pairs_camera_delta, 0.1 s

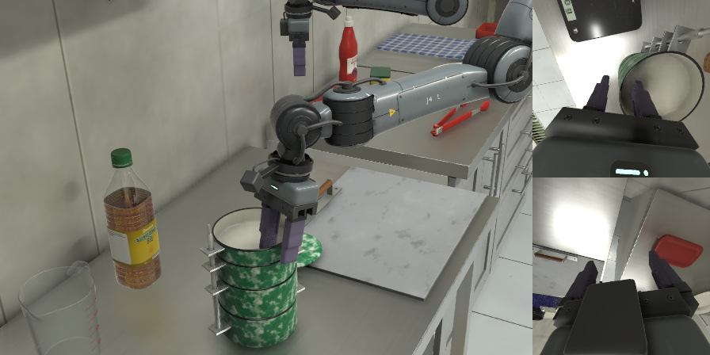R 84 -285 1745, 4 89 46, 5 -46 89, 94. L 20 112 1098, -12 93 34, -62 -34 71, 42. Base. Camera 797, -4 -89 -46

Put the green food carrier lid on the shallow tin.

R: position x=+0 y=+0 z=+0 | L: position x=+0 y=-3 z=-1 | base forward=+0 left=+0 turn_left=+0.0
